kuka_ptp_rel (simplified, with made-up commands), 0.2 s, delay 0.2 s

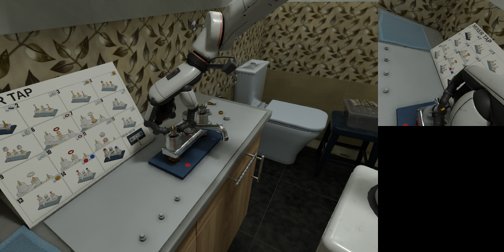R joints -6 14 111 36 47 -99, 593 176 116, 0 1 -100, 53 85 1, 15, tips 24 41 155, 25 89 157, 9 64 89, -14 60 80, -31 59 72. Torso joints 520. Base. Camera 192 515 453, 60 -61 -52, -72 -69 -2

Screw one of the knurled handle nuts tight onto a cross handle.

PTP_REL {A1 1.73, A2 -1.22, A3 -1.45, A4 -2.90, A5 3.44, A6 0.34}
GRIP(19.8)
SET_thumb({thumb_x 0.0, thumb_y 1.5, thumb_z 0.0})
SET_middle({middle_x 0.0, middle_y -0.1, middle_z 4.1})
SET_ring({ring_x 0.0, ring_y 0.9, ring_z 4.5})
SET_little({little_x 1.6, little_y -3.9, little_z 5.6})
